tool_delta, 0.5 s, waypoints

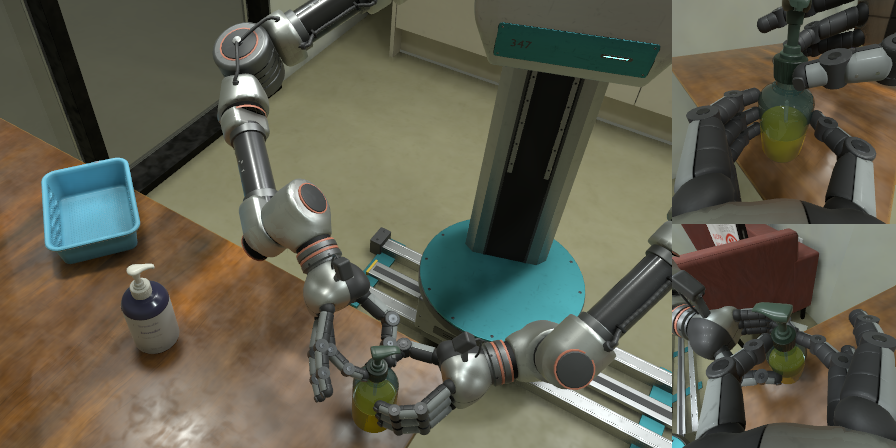R 48 745 464, 45 42 -79, -87 0 -49, 23, tips 0 -21 144, 23 78 145, 0 20 146, -23 78 145. L 64 803 456, -97 17 -16, -16 0 99, 54, tips 0 38 144, 23 -34 146, 0 -34 146, -23 -33 147. Base. Camera 871, 0 72 69, 100 0 0

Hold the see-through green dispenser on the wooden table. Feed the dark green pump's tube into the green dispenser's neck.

R498500501500500500485t500513495i500501500m500480492r500501500 L500500500500500500485t500472493i500517496m500516497r500515496
